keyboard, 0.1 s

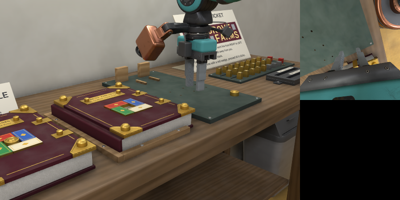R 116 249 854, 0 100 -1, 47 0 -88, 38. Base. Camera 315, 0 32 95, 100 1 0

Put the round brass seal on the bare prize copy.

> d22 f3 w16 e2
